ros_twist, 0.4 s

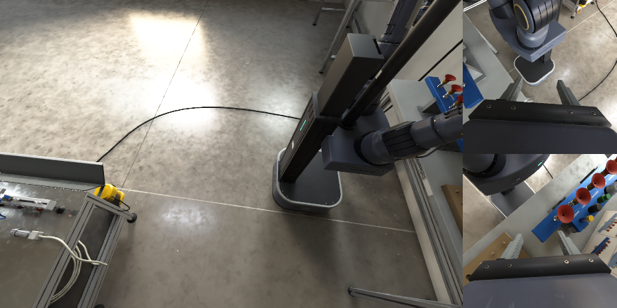R 400 -216 145, -20 45 -87, 62 75 24, 72. L 209 409 186, -40 -52 -76, -74 67 -7, 72. Base. Camera -504 -668 735, -7 49 -87, 99 14 0

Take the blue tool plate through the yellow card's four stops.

right_twist: {linear: {x: 0.001, y: -0.061, z: -0.045}, angular: {x: 0.32, y: 0.33, z: -0.57}}
right_gripper: {position: 0.072}
left_twist: {linear: {x: 0.219, y: -0.027, z: -0.072}, angular: {x: -0.24, y: 0.16, z: 0.57}}
left_gripper: {position: 0.072}
cmd_vel: {linear: {x: 0.000, y: 0.000}, angular: {z: 0.000}}
